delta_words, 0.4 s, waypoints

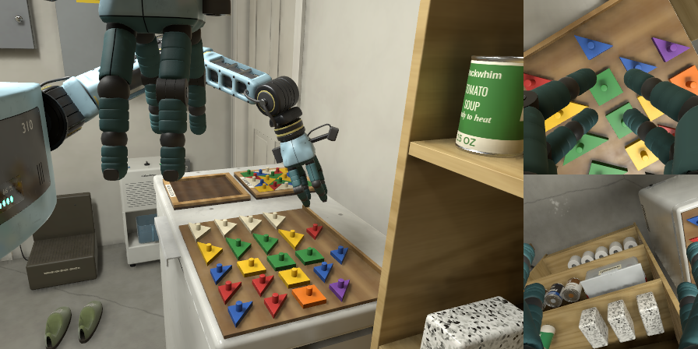R -76 75 306, 0 100 0, -3 0 100, 112, tips 19 -66 131, 19 66 131, -19 66 131, -19 -66 131. L 119 306 766, 39 92 -7, -17 0 -99, 20, tips 19 17 130, 19 -18 130, -19 -18 130, -19 19 130. Base. Camera 473, 1 32 95, 100 -2 0

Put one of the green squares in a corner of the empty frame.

R right 0 tipaway 0 L right 2 down 16 away 6 cw 1 tipright 1 open 3t500502501i500499501m500499501r500501501 B500500500
